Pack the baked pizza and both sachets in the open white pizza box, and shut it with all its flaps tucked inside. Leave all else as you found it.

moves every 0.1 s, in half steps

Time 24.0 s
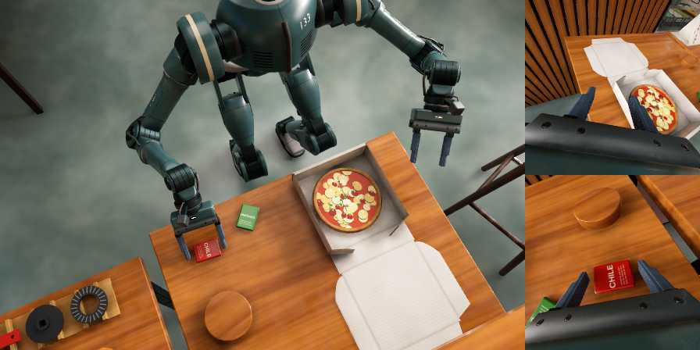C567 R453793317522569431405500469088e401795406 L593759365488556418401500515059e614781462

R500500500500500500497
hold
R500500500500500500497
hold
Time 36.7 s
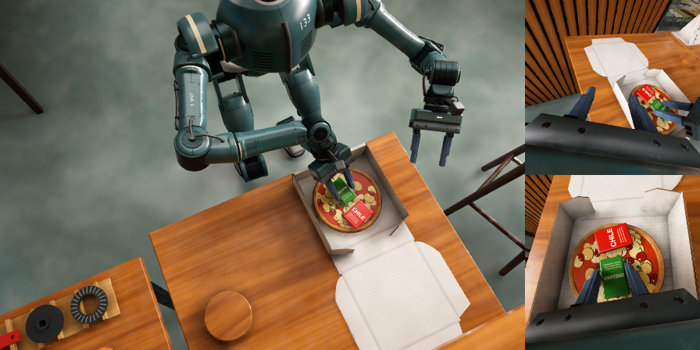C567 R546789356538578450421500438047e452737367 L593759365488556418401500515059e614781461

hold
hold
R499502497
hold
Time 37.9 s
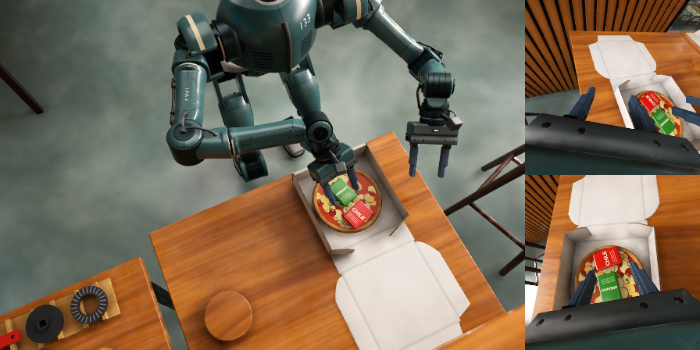C567 R544773348535579449418500443060e450731368 L592761358495561421400498505059e611779454

R490494407502514501500e500496500 L482526425522464503500
R488494406502516501500 L475526431522462503500
R488494406501516503500 L469528438524460503500
R487494408501516503500 L465526445526460504500e451438428
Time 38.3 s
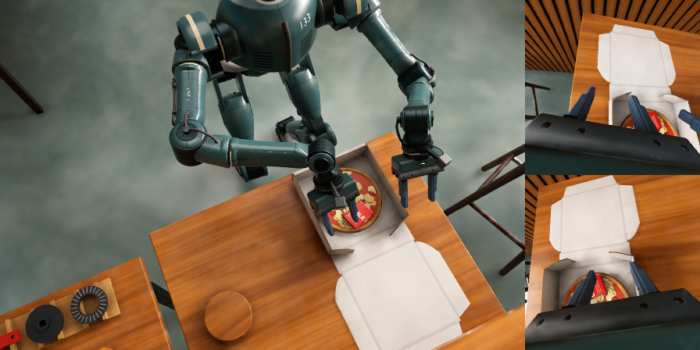C567 R540771325527581447411500454060e451730368 L586767341516576437404498473059e600771435

R487494416502514501500 L463524457524464503500e458432441
R489496448500510500500 L480512477514476502500e473458466
R497500482
L502500501
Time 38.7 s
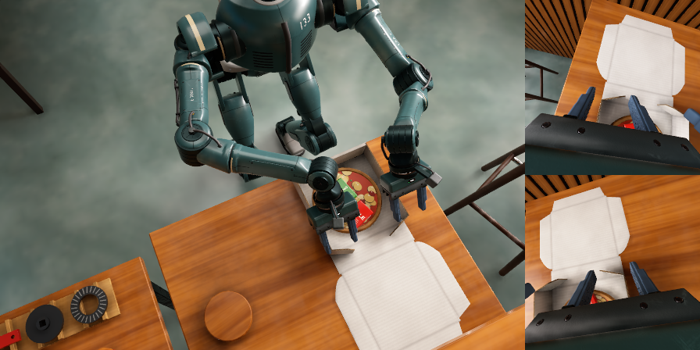C567 R539771316524581446408500460060e454731368 L582770337524581446409500459059e594762427

hold
hold
hold
R511516472511500506500 L513524473511500504500e491472489
R519534445520500508500 L524548449520500508500
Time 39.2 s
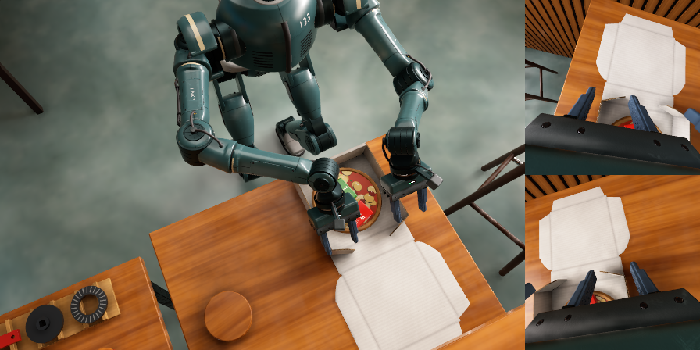C567 R539772314522583448408500460060e457732368 L583772335523583449409500459059e593759426

R519552453524500510500 L523560455522500511500
R510558476520500508500 L510562476520502510500
R503550497 L502550494
R497540510500500500496 L495538509500500500497
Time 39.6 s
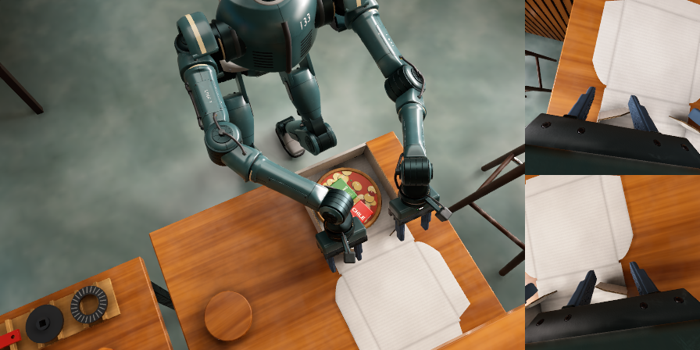C567 R542783307517590461408500460060e470738370 L587784328517590461408500460059e586756421

R488522526494500498500 L490522526495498496500
R482506536490500497494 L485506535491500495494
R481498540489500494500 L484500539489500494500
R482500536489500494492 L487500536489500494492
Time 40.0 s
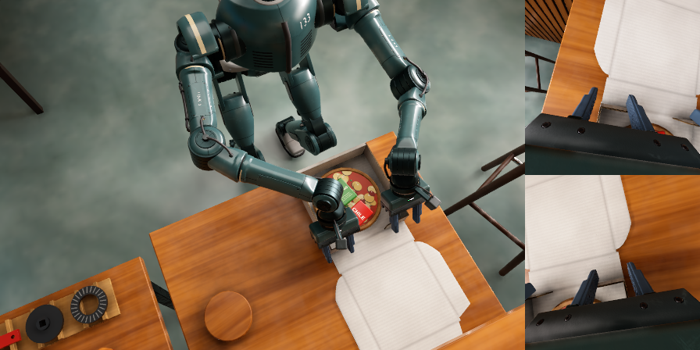C567 R539786314520587455408500460052e459738368 L583786335520587455409500460052e593764427

R485502529487500494500 L490502531487500494500
R485502521485500493492 L494502525485500493492
R488500517487500494500 L496500520485500493500
R488500513487500496492 L499500516487500494492
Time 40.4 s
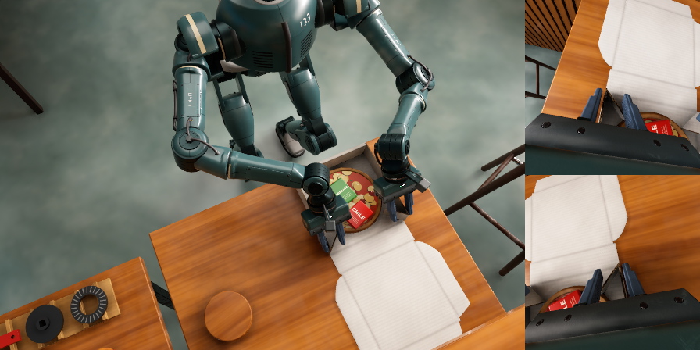C567 R536786319524581446408500460036e450738367 L582786341524581446409500460036e599770434

R490500512489500496500 L498500512489500494500
R491500508491500495492 L501500511491500495492
R494500506491500495500 L501500511491500495500
R495500509491498495492 L499498510490500497492
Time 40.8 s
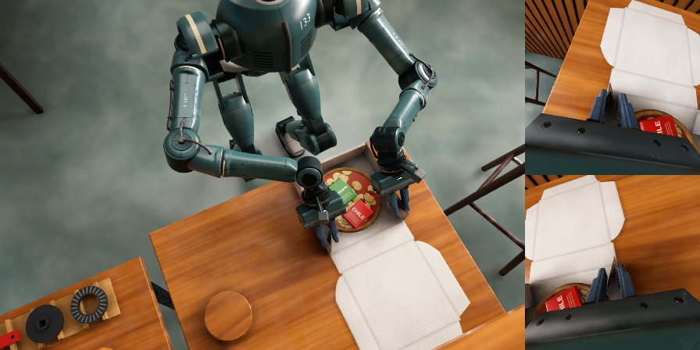C567 R534785321527575439408500460021e446738366 L582786344527575440409500460020e601773437

R492500506491500495500 L501498509490500497500
R496498507493500496494 L498498508490502497494
R498498506496500499500
L494500500498500499500
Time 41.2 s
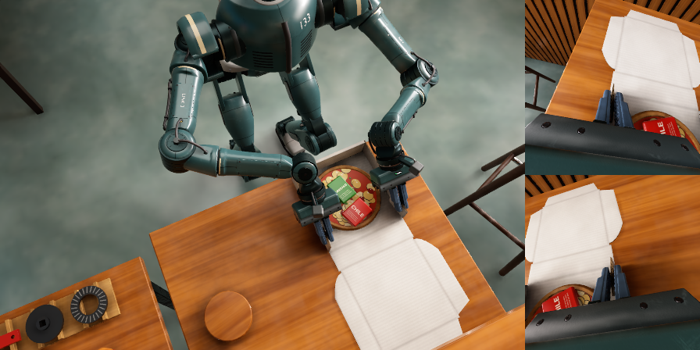C567 R532785322528571435408500460009e443739367 L582786345529571435409500460008e603775441

hold
hold
R504500501500498500497 L496496501499502502509
L495490503499502502521
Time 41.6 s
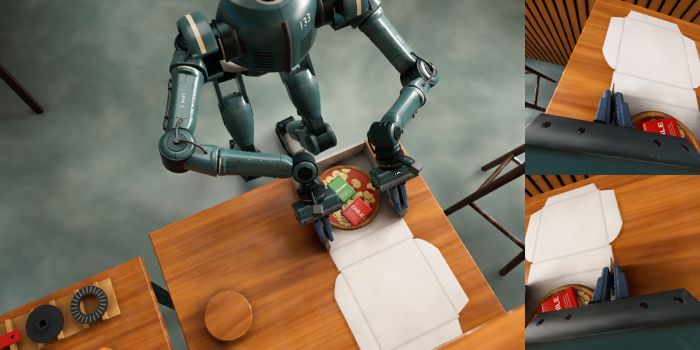C567 R532785322528571435408500460008e443739367 L582786346529571435409500459012e603775440

L496484505
L500478508497502501500
L506458514490502505500
L514442521482504511507
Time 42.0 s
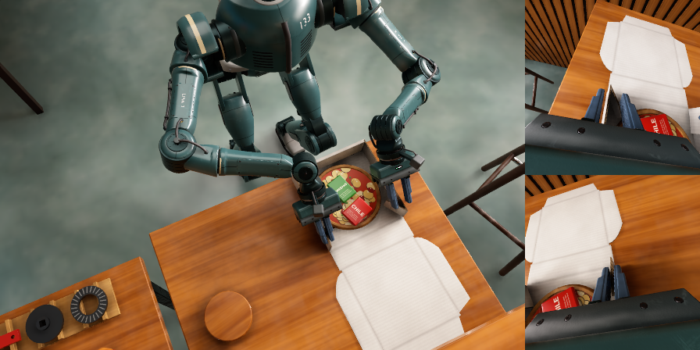C567 R532785322528571435409500460008e443739367 L581782347527570434408498461029e605773442

L528458519479502527500
L544484512482500545506
L555500507483500555500
L560508504484500558507
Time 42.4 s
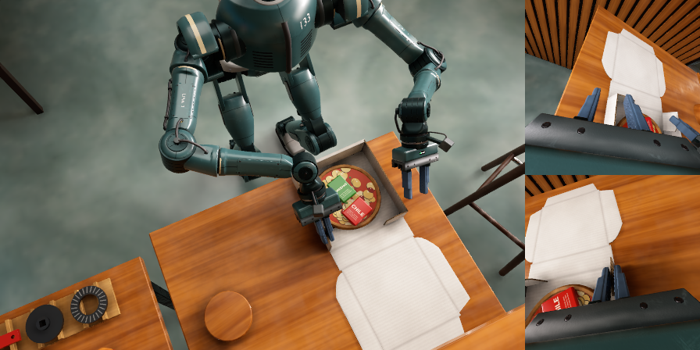C567 R532785322528571435409500460008e443739367 L589774350510564424412470463042e612777453

R500498500499500497500 L555512498488500559500
R500496500 L547514490490500560500
R497490501497500497500 L531520474494500559500
R497484503494498494500 L515526459500502559500
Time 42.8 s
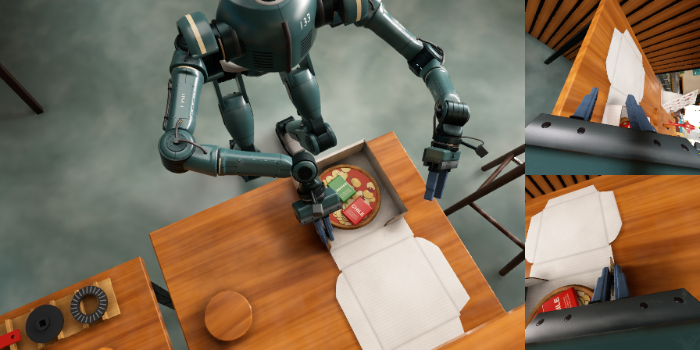C567 R532785322529570434408501460008e442739367 L601778348480554419439428467049e612783460

R497480503492498491500 L498530445505504558500
R496478505492500491500e487488502 L491530436507504557500
R496480505494500492500e487490502 L484528436507504546500
R499484504495498494500 L480524443504504533500
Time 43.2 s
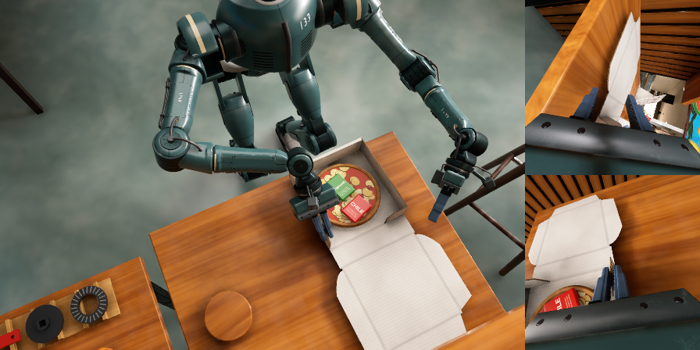C567 R531781323533564431409503460008e439737367 L599784335457545422471411465049e604782447

L476516450503502516500
L473510458
R500498500501500498500 L474506463500498500500
L476502463
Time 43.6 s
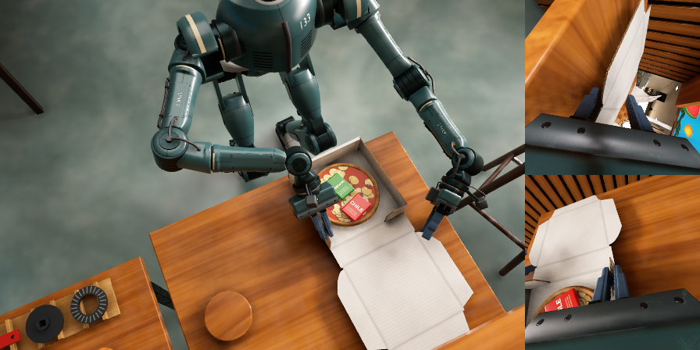C567 R532780323534563430409504459008e439737367 L594787325453542423478409464049e598779438

L475500465
R500500500 L476500469499502497500
R502508501504498501500 L482494484493508487500
R504518499509498505500 L489490501488516479496
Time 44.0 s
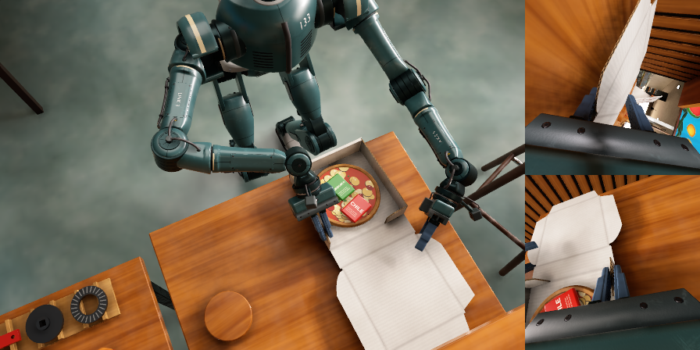C567 R531780323533564430409504460008e439737367 L589787319452543423474410466049e594775433

R506522500510498507500 L493488510485520474500
R506522500508498509500 L494488513483520474500
R504518499506498506500 L491486514483522474500
R504514499505500506500 L491486516482522476495
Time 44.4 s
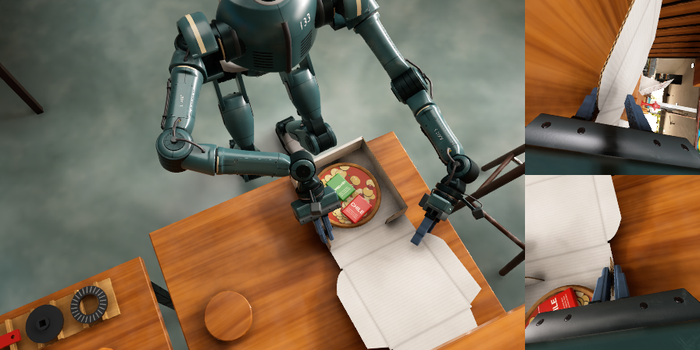C567 R532784322530569435409501459008e442738367 L588785322449543426452414483046e596775434

R502510501503500503500 L491484516482522478500
L492486518481524479497
L490482520479524479500
R502504501 L490482520479524479497
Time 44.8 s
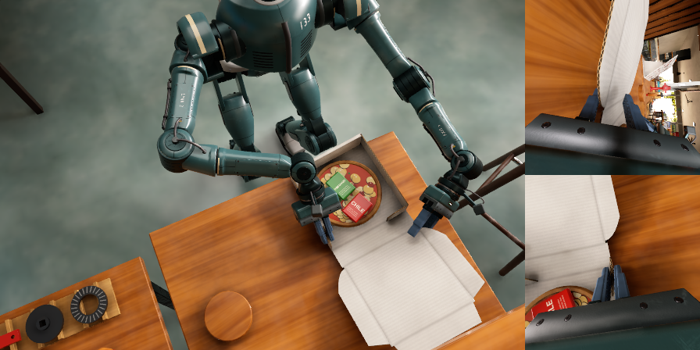C567 R532785322530571436409502459008e442738367 L587782326444542429437422504039e597775435

L492484520479524479500
L492484520479524479497
L492484520479524479500e500500500
L492486520481526479497
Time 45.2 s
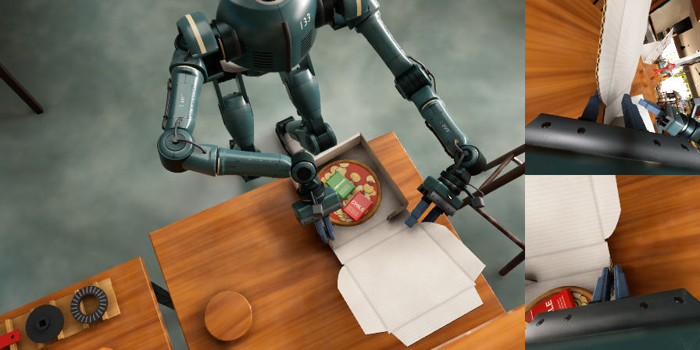C567 R533785322531571436409502458008e442738367 L586779329439541432429433524035e598775436

L492488520481526481500
L493490523479524481496
L494490525479524481500
L494492525479524481497
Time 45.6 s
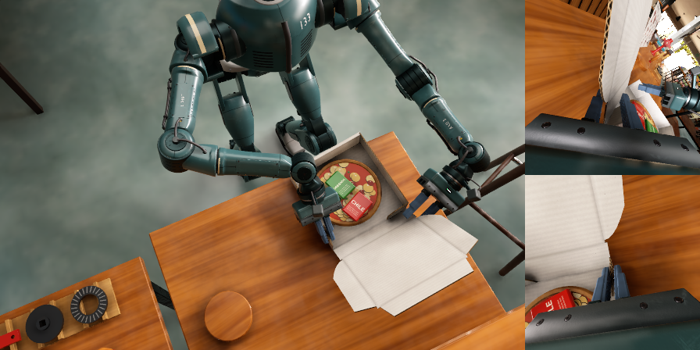C567 R533785323531571437409502458008e442738367 L584777334432540438427450547029e599775437

L495494523478524483500
L496498526478524483500
R497502497 L496498526478524485500
L494498527478524485495
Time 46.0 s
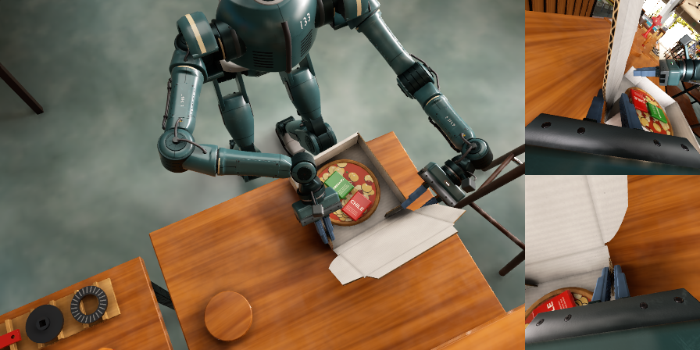C567 R533785323530571436409501458008e442738367 L583776340426540446434471569026e601775438

L494498527478524485500
L496494526478524483500
L500476519480520477500
L504456514484516472505
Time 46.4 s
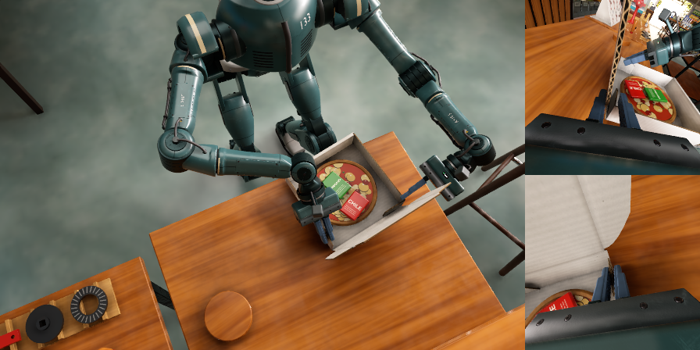C567 R532785322530571436409501458008e442738367 L582775345422541452443489582022e602774439

L507446511486514471500
L510446509487514469504
L510448509487512469500
L508448509489510469500
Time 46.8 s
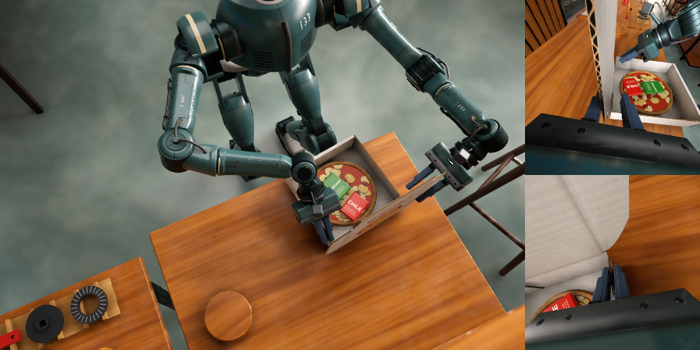C567 R532785322529571436409501459008e442738367 L584762347429554455454513588029e605765437

L505452510496508467500
L503456511502502467500
L500460513506496468500e500460487
L498464512510494468496
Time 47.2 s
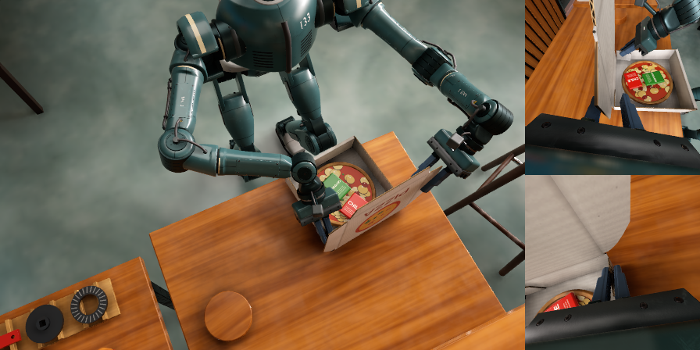C567 R532785322529571436409501459008e442738367 L585753350441568456460523589029e606755436

L496464511513492466500
L498464514513490466497
L500464515513490466500
L498462514513492466500e493432496
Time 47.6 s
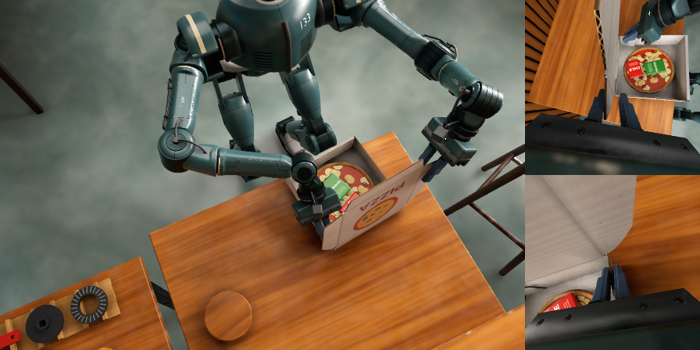C567 R532785322529571436409501459008e442738367 L584745353467586461461525588024e604744433

L498462514513492466500e494422500
L500464513512492468487e491424503
L501478504508494482500e489452501
L501490496504498495485e492476500
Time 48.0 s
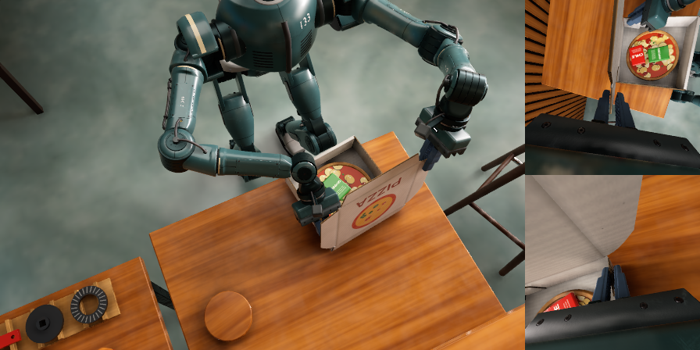C567 R532785322529571436409501459008e442738367 L584738355487593467462526589011e602730433

L504498493e496490501
L505498491
hold
hold
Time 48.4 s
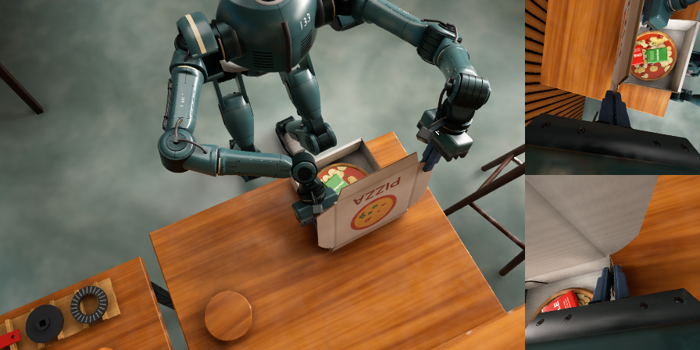C567 R533785322529571436409501459008e443738367 L585738354487594469461524589002e601728432

hold
R499500504499498502506
R499496510499496502520
R498488514499494502500
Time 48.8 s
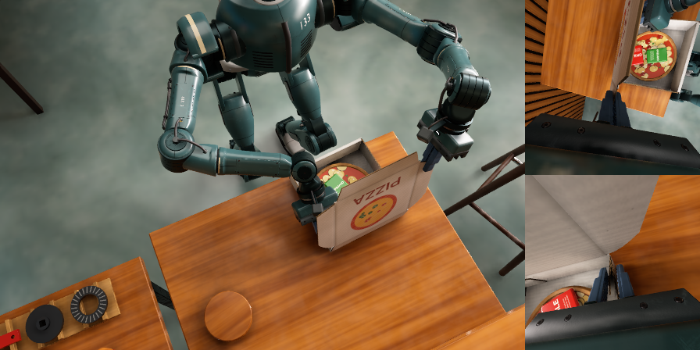C567 R532785323530571436409500458021e442738367 L585737354487594469461524589002e601728433

R495480517497494501509
R483464526496490501500
R471450533493486502503
R461440530492476506500
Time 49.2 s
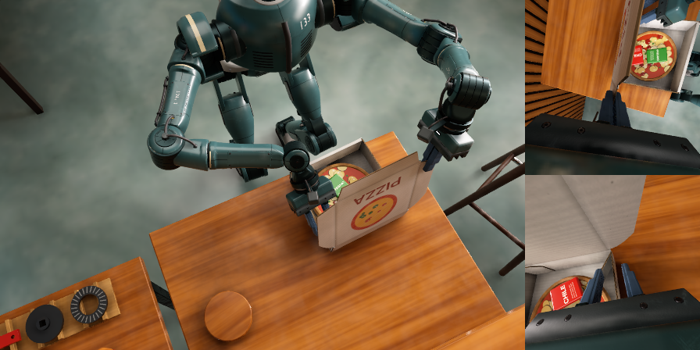C567 R529778329534569436413498452033e436734368 L585737354487594469461524589002e601728433

R457440522492466512505e435462519
R457442510494458519500e436464522
R458448499494452525506
R458450495496448526500
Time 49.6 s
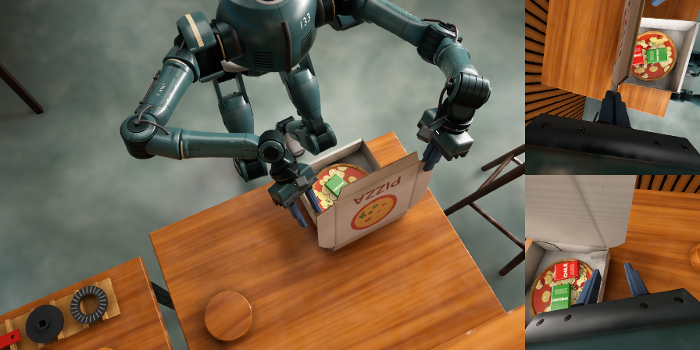C567 R521766331542571443428486431042e422728372 L585737354487594468461525589002e601728433

R458452495495446528505
R463450492495446528500
R468450490496446526500
R482450484496446526500
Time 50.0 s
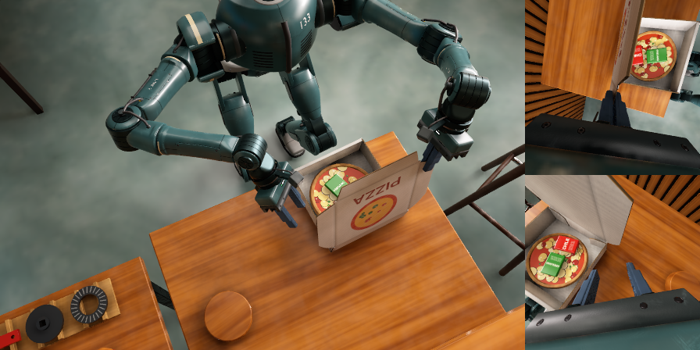C567 R511754330546580461470473409049e416725375 L585737354487594468461525589002e601728433

R494450479496444526500
R506452475499444525500
R513452471499446525500
R519454472499450525500
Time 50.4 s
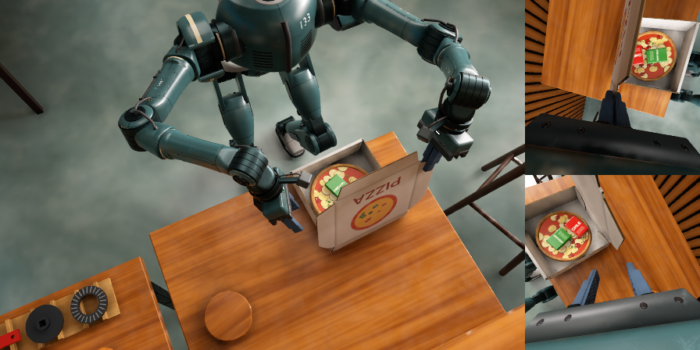C567 R511744324543588479515471406049e428720372 L585737354487594468461525589002e601728433

R523458480498456520489
R532470493497468516500
R541482504498480512479
R547492517498492508500
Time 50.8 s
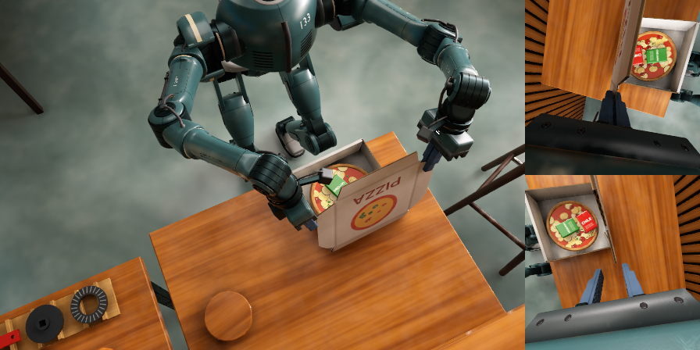C567 R517737323536593489540474412034e445715372 L585737354487594468461525589002e601728433

R548498521498500506500
R531500514
R511500506
hold
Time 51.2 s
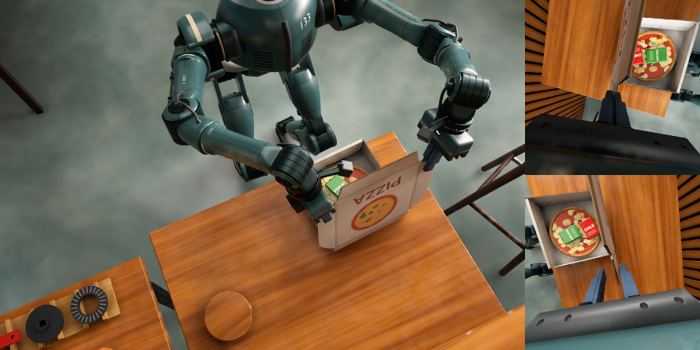C567 R525736326532594489542475413026e451714373 L585737354487594468461525589002e601728433

hold
hold
hold
R500500500498500499494 L500498500498500499504
hold
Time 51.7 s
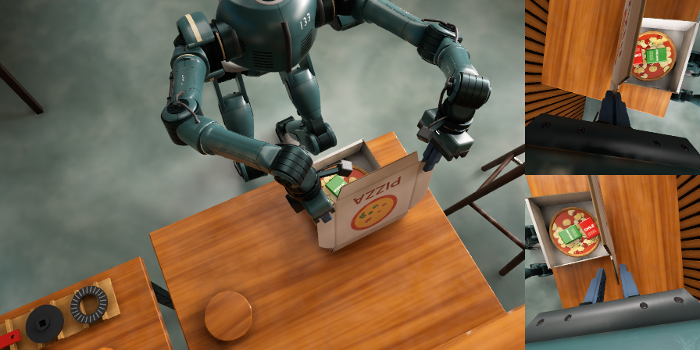C567 R525736326533594488542474413026e451714373 L585737354487594468461525589002e601728433

R500500500500500500500
R500500500500500500494
hold
R500500500500500500495
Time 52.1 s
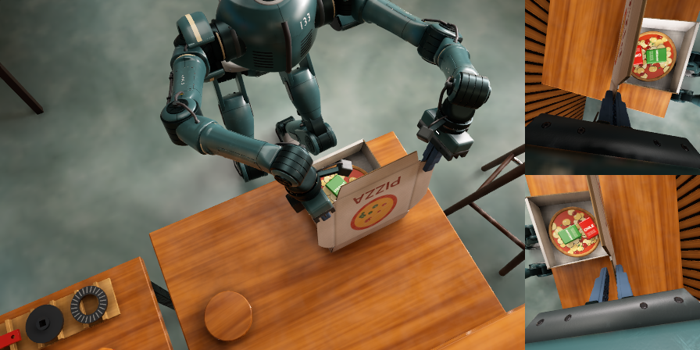C567 R525736326533594488542474413014e451714373 L585737354487594468461525589002e601728433

hold
R500500500500500500497
hold
R500502500500500500497
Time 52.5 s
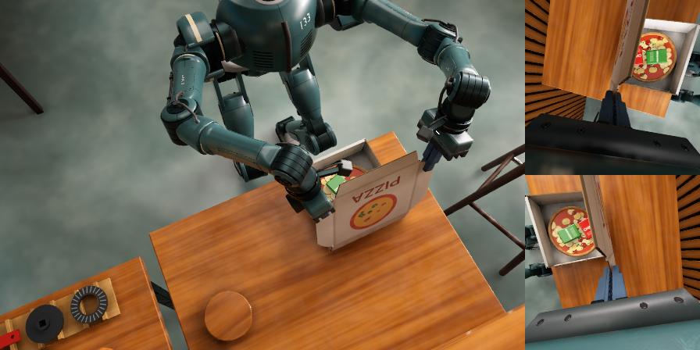C567 R525736326533594488542474413003e451714373 L585737354487594468461525589002e602728433

hold
hold
R498502506499510496504 L496500505496486501500
R495508517498532487500e446498500 L491506514488464505500
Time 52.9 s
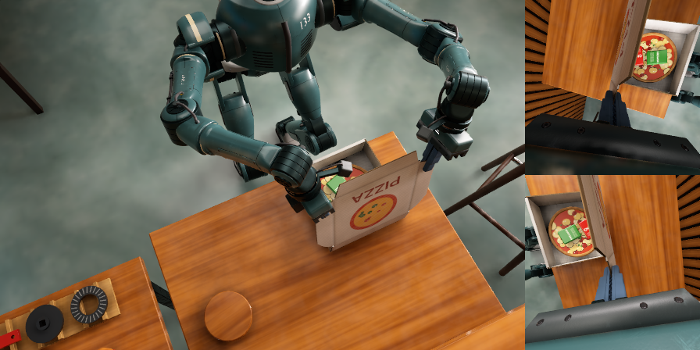C567 R525737326533593487539474412002e450714372 L585738354488593466458526587002e603729434

R494510525496548480500 L485510522482450509500
R493510529496552478500 L482512524481446513500
R494512527499552477500 L480512523481446513500
R495512528501552477500 L481512521481446513500
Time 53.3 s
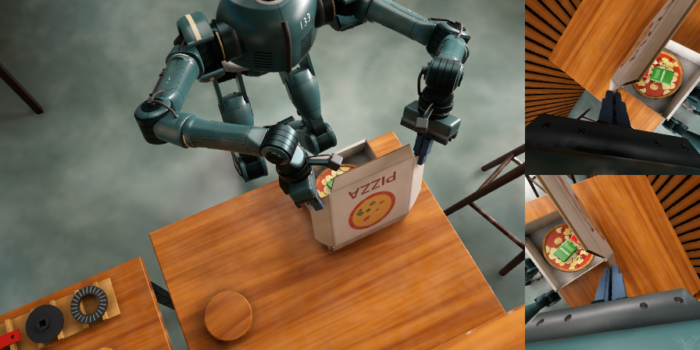C567 R523739331539587470501467405002e435714373 L582740359498587451427532560002e611736441

R498512527501552475500 L481512519483446515500
R500514527501552475500 L482512517482448517500
R500514525504552474500 L481514515481448519500
R500514525505552472500 L481514515481448519500
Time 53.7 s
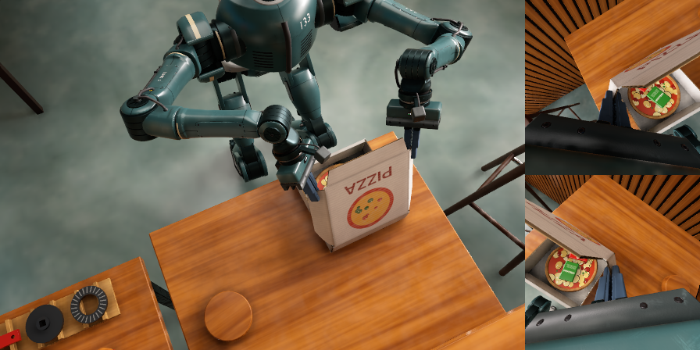C567 R522742337540579454459471414002e428713375 L578743364510579439407529522002e614741444

R501516523506552473500 L481514513481448519500
R501516523506552473500 L482514511483448522500
R502516521508550473500 L482512509482450524500
R504516520511550472500e516490501 L482512509483450526500e491494489
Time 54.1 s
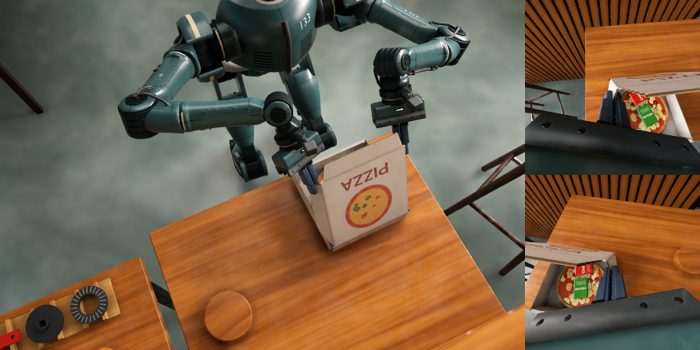C567 R522744342537571440425485436002e428712376 L575745367523571434403514482002e613744443

R504516520513550471500e521490498 L481512507483450526500e495472496
R504518520513548471500e526494496 L483514507483452526500e495464496
R502524520511542472500 L482518511483458526500e495476496
R499532525510532476500 L482526517485468521500e500490500
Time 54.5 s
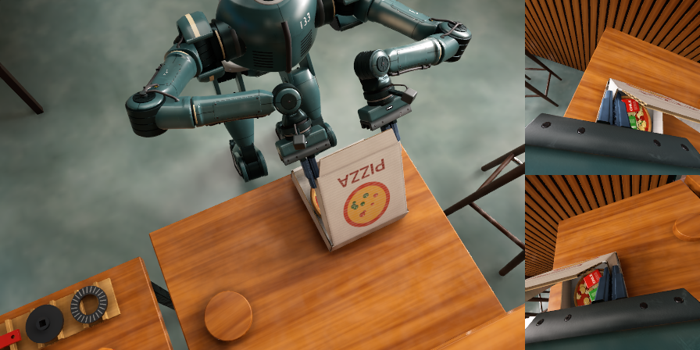C567 R523747346530566431406507466002e432710376 L572748369534566433414492449002e613738443

R491542529506518481500 L480536523488482513500e505500506
R486554531500506485500 L481546528487494507500
R484560531495498490504 L483552528489502501500
R485562527491494495500 L486556525491508495500
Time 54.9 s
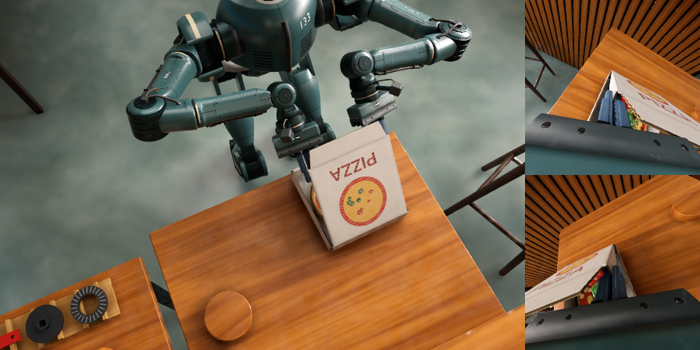C567 R521755353533559426406517471003e431714374 L568756375536560428419483445003e614741445

R486562525490492499500 L490556524491508489500
R485562522489490501500 L491556522492508487504
R489550515491492501500e499524491 L493544515497508491500
R494528506e499508497 L498524506501504496500
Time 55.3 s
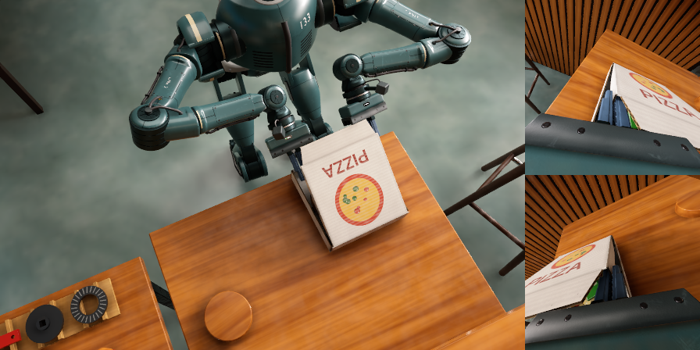C567 R518766358538550422408514464003e431720372 L565766381536550421414485451002e616747448

L500510500
hold
R499506497 L501504496
hold
hold
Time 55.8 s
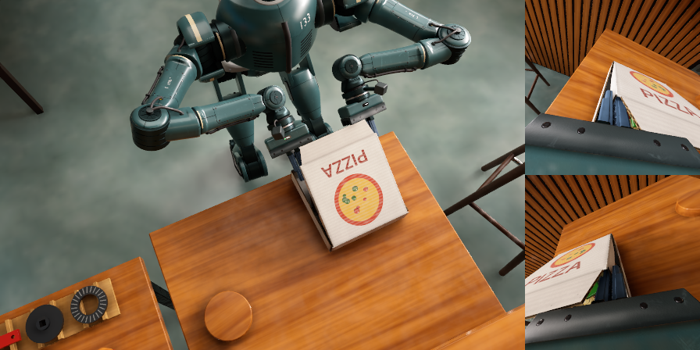C567 R518767358538550422408514464002e431719372 L565767381536550421413486452002e616748448

R499506497504500501518 L501502496504500501518
hold
hold
hold
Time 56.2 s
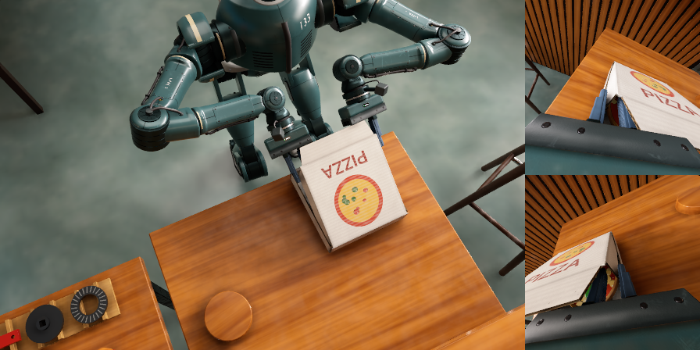C567 R518768358538552423408514464020e431720372 L565767381535551421414486452020e617748448

R501498496 L501502498
hold
R500498500503488497500 L502502501501512504500
R497494503509466492500 L503498503502536513500
